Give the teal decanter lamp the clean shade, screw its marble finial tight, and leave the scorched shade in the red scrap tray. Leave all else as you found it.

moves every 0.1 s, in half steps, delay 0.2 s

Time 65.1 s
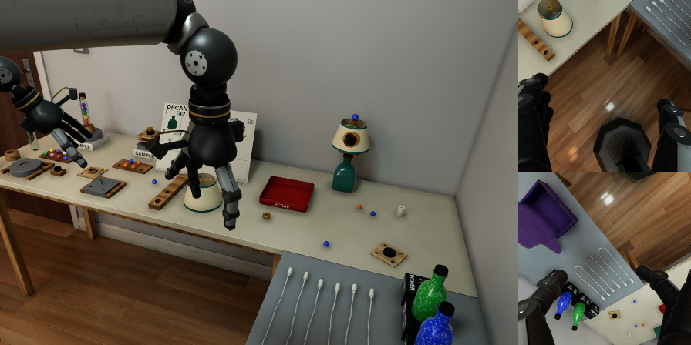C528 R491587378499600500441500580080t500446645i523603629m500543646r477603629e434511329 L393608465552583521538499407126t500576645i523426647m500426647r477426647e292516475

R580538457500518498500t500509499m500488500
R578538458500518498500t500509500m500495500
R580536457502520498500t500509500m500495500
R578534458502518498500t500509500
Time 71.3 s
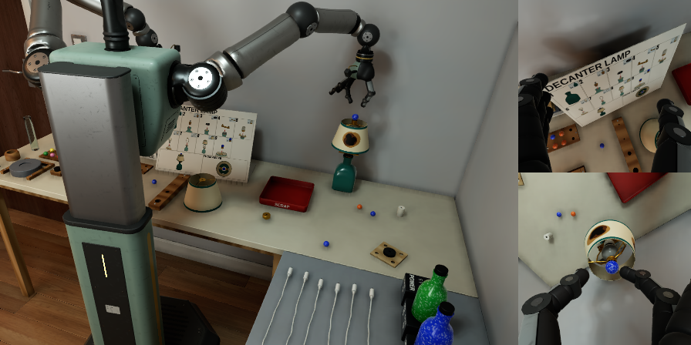C528 R596606597500600500428500570037t500472645i523602629m500526647r477602629e531532548 L423608627537582543576500435126t500576645i523426647m500426647r477426647e329516589

hold
hold
hold
hold
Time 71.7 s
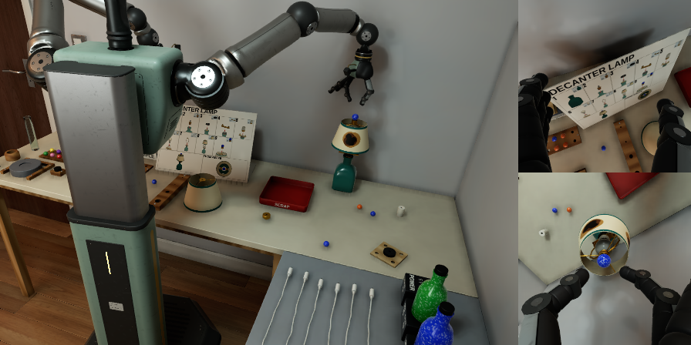C528 R595606599500600500428500569037t500472645i523602629m500526647r477602629e531532551 L423608629537582544576500435126t500576645i523426647m500426647r477426647e329516590

hold
hold
hold
hold
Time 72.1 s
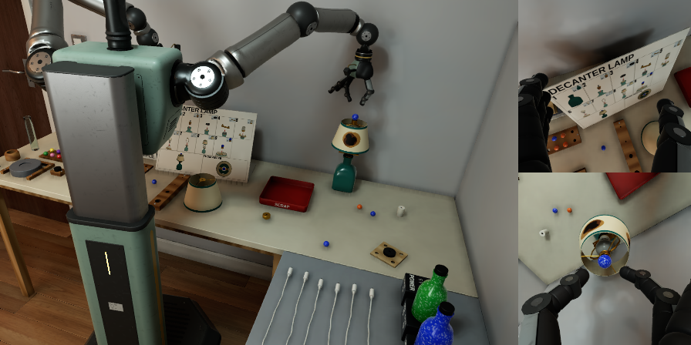C528 R596606599500600500428500569037t500472645i523602629m500526647r477602629e531532551 L423608629537582544576500435126t500576645i523426647m500426647r477426647e329517590

R500510498500512500500
R502524502500522500500
R507532505500528500500
R507532507500530500500
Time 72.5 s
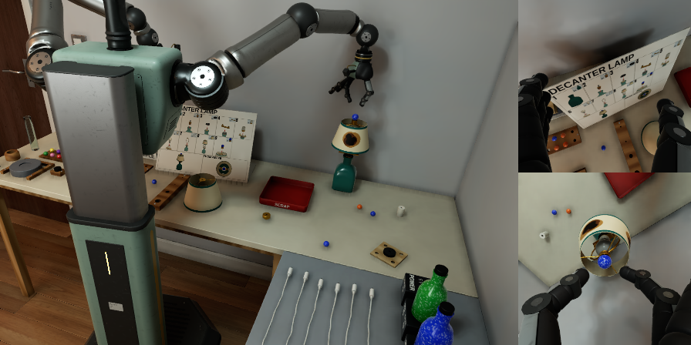C528 R596608600500600500434500575037t500472645i523602629m500526647r477602629e532534552 L423608629537582544576500435126t500576645i523426647m500426647r477426647e329516590

R505534505500528500500
R503532504500524500500
R500528500502516500500
R498524498502508498500
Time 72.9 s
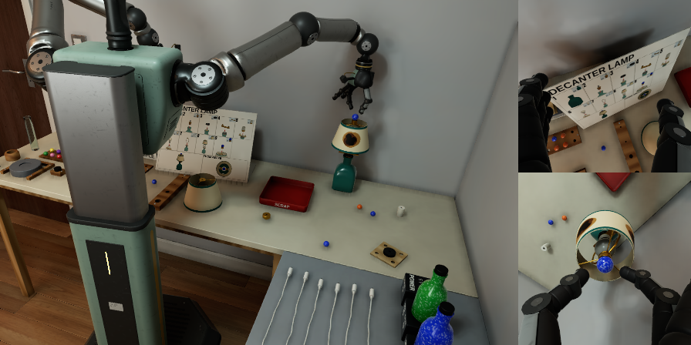C528 R598616602500600499451501587037t500472645i523602629m500526647r477602629e534540555 L423608629537582544576500435126t500576645i523426647m500426647r477426647e329516590

R497522496
R498520498
R498512498
hold
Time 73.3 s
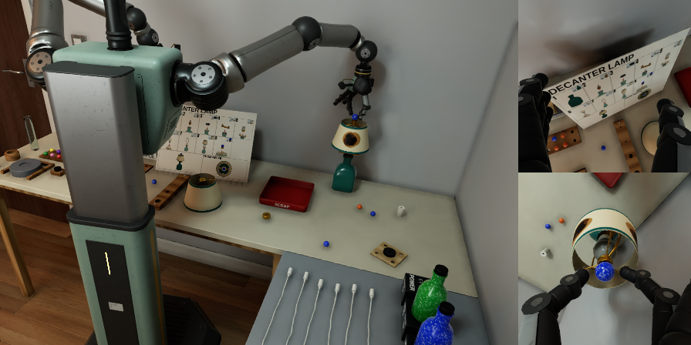C528 R598622602501600500454501589037t500472645i523602629m500526647r477602629e536542553 L423608629537582544576500435126t500576645i523426647m500426647r477426647e329516590

R495496497
hold
Rt500502500m500498500
R497498496500498500500t500506500m500495500
